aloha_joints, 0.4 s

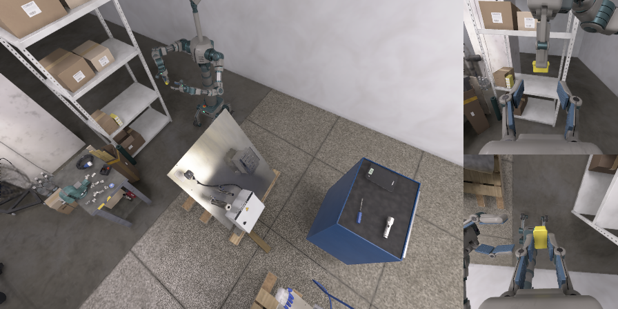R joints 103 17 -80 73 -83 107 -129, 544 -71 422, 0 0 -100, 13 -99 0, 24. L joints 40 23 -25 98 106 -57 -50, 534 5 390, 15 -99 -1, -99 -15 1, 62. Torso joints 398. Base. Camera 1603 1441 1854, -40 -29 -87, -53 85 -4
[0.698, 0.402, -0.434, 1.716, 1.842, -0.998, -0.872, 0.65, 1.802, 0.299, -1.391, 1.280, -1.449, 1.862, -2.259, 0.25, 0.398, 0.000, 0.000, 0.000]

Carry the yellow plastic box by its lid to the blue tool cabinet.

[0.701, 0.399, -0.438, 1.713, 1.838, -0.996, -0.870, 0.64, 1.801, 0.305, -1.391, 1.281, -1.449, 1.861, -2.263, 0.15, 0.398, -0.081, 0.075, 0.002]
